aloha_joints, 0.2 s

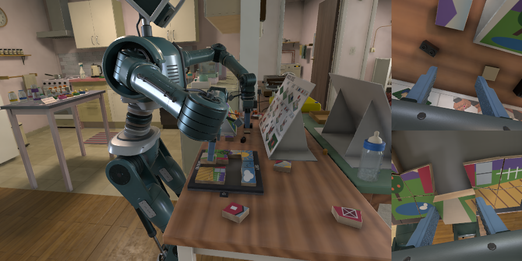R joints 67 44 -91 133 -106 90 -93, 262 -130 66, -13 0 -99, 4 -100 0, 59. L joints 101 47 -122 111 -91 65 -120, 419 211 76, 0 -1 -100, 2 100 -1, 61. Torso joints 401. Base. Camera 319 -878 405, -13 94 -32, 99 13 -5
[1.770, 0.817, -2.131, 1.930, -1.582, 1.126, -2.087, 0.56, 1.171, 0.767, -1.580, 2.325, -1.844, 1.564, -1.625, 0.54, 0.401, 0.000, 0.000, 0.000]

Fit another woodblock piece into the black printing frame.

[1.769, 0.818, -2.132, 1.930, -1.584, 1.127, -2.087, 0.56, 1.166, 0.759, -1.585, 2.319, -1.848, 1.561, -1.642, 0.51, 0.401, 0.000, 0.000, 0.000]
